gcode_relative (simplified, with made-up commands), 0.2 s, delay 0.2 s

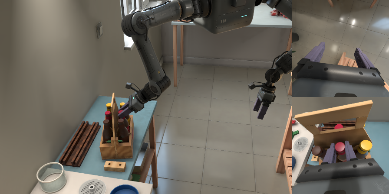R 112 -682 193, -30 -72 -62, -92 38 0, 30. L 378 -32 122, 6 -35 -94, -81 53 -25, 94. Camera 1255 -1038 1074, -76 33 -56, 43 90 -6

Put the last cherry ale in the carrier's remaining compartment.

T1 G91 G1 X-0.1 Y0.0 Z0.0 A0.0 B0.0 C0.0 S44.8
T2 G91 G1 X0.0 Y-0.1 Z0.0
